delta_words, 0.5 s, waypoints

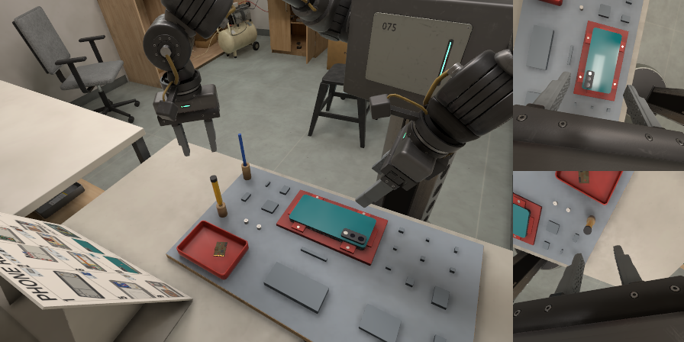R -153 350 495, 0 100 0, -99 0 -12, 44. L 163 369 374, -40 88 26, 54 0 84, 80. Camera 552, -7 65 76, 99 10 0

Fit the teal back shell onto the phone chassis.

R left 1 down 1 away 1 tipaway 0 L right 5 up 8 near 5 tipright 1
